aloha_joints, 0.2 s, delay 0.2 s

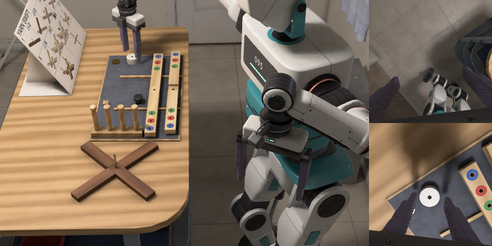R joints 104 91 -109 76 -89 85 -42, 346 -648 58, 0 0 -100, -45 89 0, 55. L joints 169 73 -132 111 -60 115 -102, 310 391 321, 0 0 -100, 67 -74 0, 128. Torso joints 380. Base. Camera 789 1193 1287, -25 -72 -65, -94 35 -3
[2.945, 1.283, -2.311, 1.930, -1.041, 2.011, -1.773, 1.00, 1.816, 1.593, -1.901, 1.330, -1.555, 1.491, -0.726, 0.43, 0.380, 0.000, 0.000, 0.000]

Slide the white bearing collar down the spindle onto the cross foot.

[2.945, 1.282, -2.312, 1.930, -1.041, 2.011, -1.773, 1.00, 1.813, 1.592, -1.901, 1.324, -1.554, 1.488, -0.732, 0.43, 0.380, 0.000, 0.000, 0.000]
